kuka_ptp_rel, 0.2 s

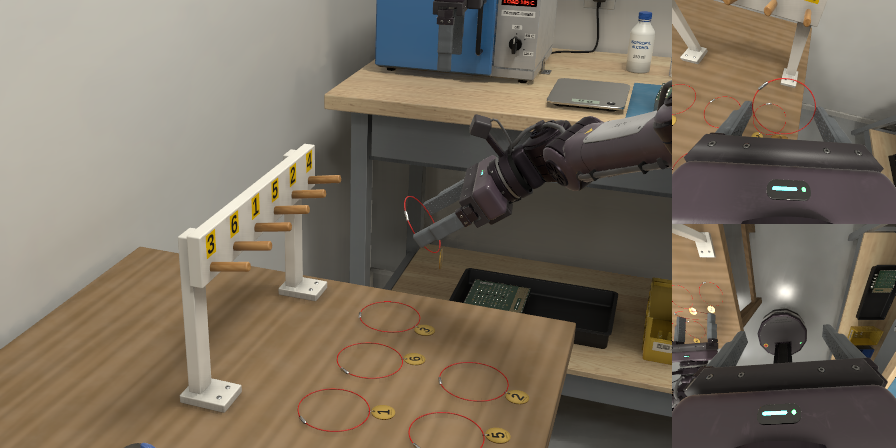R joints 129 14 -118 87 -75 38 159, 509 -59 336, 0 0 -100, 0 -100 0, 110. L joints 62 71 -102 131 6 -59 93, 489 204 154, 81 -1 -59, 4 -100 7, 90. Torso joints 772. Camera 307 1376 667, 24 -88 -40, -96 -27 0

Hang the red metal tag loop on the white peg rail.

L: PTP_REL {A1 -0.02, A2 -2.06, A3 -4.39, A4 -1.99, A5 15.00, A6 1.94, A7 -11.58}
L: GRIP(87.5)
